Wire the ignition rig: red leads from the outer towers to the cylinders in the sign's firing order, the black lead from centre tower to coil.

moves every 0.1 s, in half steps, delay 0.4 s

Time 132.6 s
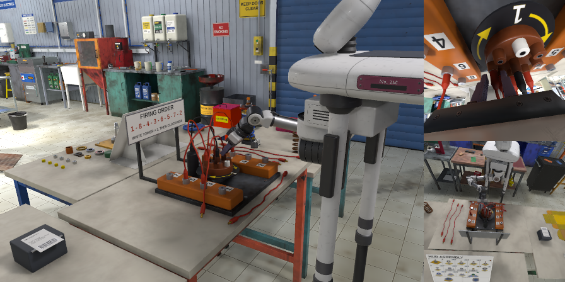C518 R508633613445578528455500411028e627612594

R515478432474528493500e483460517
R498492422475530490500e464460529
R484500418477530490500e442460538
R479502418477530490500e429462538
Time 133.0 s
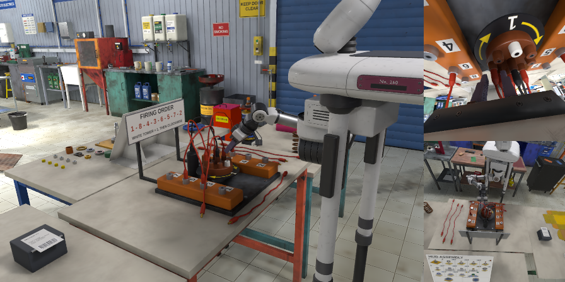C518 R514627607447580527450496414028e631608593

R477502419477530490500e422466537
R479502422477532490500
R479502424477532490500
R480504426477530492500
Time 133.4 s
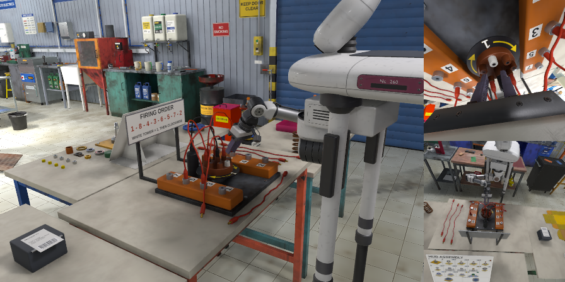C518 R513625591458588522432486428028e620600600

R476508426477530492500e423474517
R473512425477532490500
R469514426477532490500
R466518428477532492500
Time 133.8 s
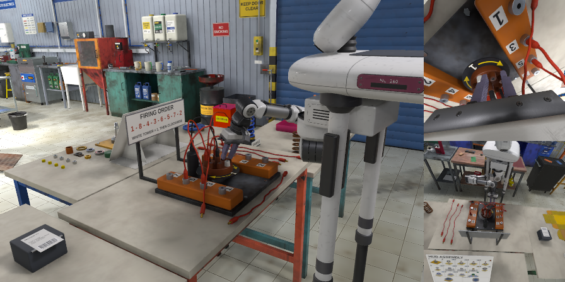C518 R509625576468593517418481446028e607595604

R463520431479530491500
R460518434477530490500
R458516441477530490500
R459514449475530490500
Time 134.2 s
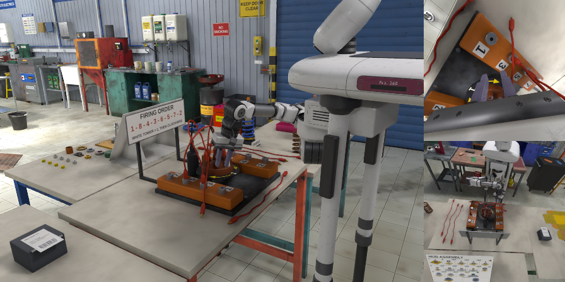C518 R503628559479598506406481473028e584590608

R460518458475530490500e455516494
R463526465477528490500
R470536473481524490500
R479544480486520491500
